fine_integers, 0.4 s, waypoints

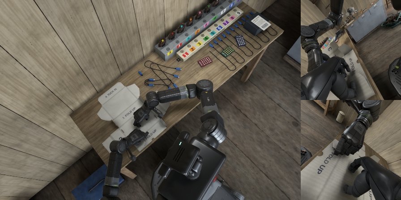R 419 -138 17, 1 -1 -100, 30 95 0, 46, tips 15 16 124, 24 77 125, 6 77 125, -10 40 66, -21 39 59. L 356 -47 10, -5 -18 -98, 21 96 -19, 18, tips 16 -23 108, 17 -69 107, 6 -44 75, -10 -40 66, -22 -39 60. Base. Camera 6 135 1484, 29 -26 -92, -81 -59 -9
41939,-13754,1733,4717,30965,-58,4572,1458,1638,12442,2357,7731,12511,630,7688,12516,-962,4015,6601,-2124,3936,5933,35582,-4695,983,-3401,-30827,2929,1844,1619,-2291,10788,1719,-6896,10747,610,-4374,7474,-976,-4024,6630,-2166,-3863,5951,0,0,0

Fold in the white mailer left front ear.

41649,-14000,306,4763,31031,-87,5403,1754,1111,12524,2455,8221,12599,624,7789,12579,-968,4015,6614,-2127,3942,5901,35571,-4797,693,-3394,-30859,2928,1640,1764,-2568,10647,1717,-6901,10750,607,-4367,7475,-982,-4003,6685,-2147,-3857,5945,2,9,2
